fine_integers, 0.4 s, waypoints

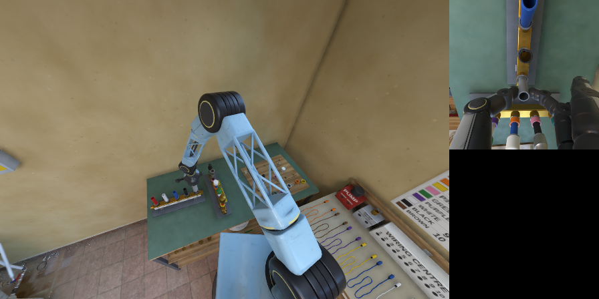R 534 443 162, 4 2 -100, 93 38 5, 15, tips 0 -21 174, 30 103 174, 0 17 177, -30 100 175. Base. Head 3 47. Camera 19 208 1104, 68 4 -73, 5 -100 0
53393,44313,16191,17397,25828,600,1467,0,-2140,17439,3034,10263,17361,0,1657,17674,-3034,9976,17473,0,0,0,539,8204

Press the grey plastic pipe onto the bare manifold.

53355,44292,15138,17403,25825,596,22,0,-398,16761,3034,10799,16991,0,-1207,16233,-3034,9956,17484,2,1,2,534,8203
